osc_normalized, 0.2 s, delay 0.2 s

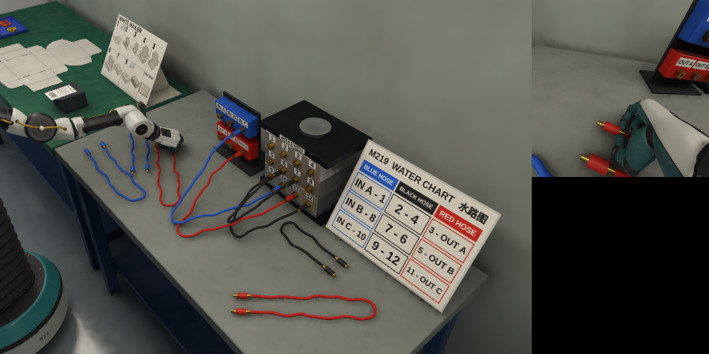R 582 -609 845, 27 25 -93, 67 -74 0, 0, tips 18 36 105, 20 56 106, 7 43 71, -10 40 63, -21 40 56. Base. Camera -648 -1686 2010, 68 37 -64, 48 -88 1

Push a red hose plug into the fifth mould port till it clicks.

[0.000, 0.000, 0.000, 0.000, 0.000, 0.000, 1.00, 0.000, 0.000, 0.000, 0.003, -0.006, 0.006, 0.000, 0.000, -0.018, 0.000, 0.000, -0.011, -0.003, -0.001, -0.010, 0.000, 0.000, 0.000]
